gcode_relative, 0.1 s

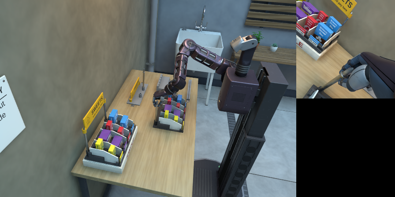R 483 77 165, 8 2 -100, 100 0 8, 2, tips 13 31 104, 21 50 106, 6 40 104, -8 35 49, -18 32 47. Base. Camera 343 1122 965, 15 -80 -58, -98 -21 4

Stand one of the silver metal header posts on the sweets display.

G91 G1 X0.0 Y0.0 Z0.0 A0.0 B0.0 C0.0 S2.0
M100 (thumb) -0.5 -2.5 0.5
M100 (index) 0.0 2.2 0.6
M100 (middle) 0.1 1.4 0.2
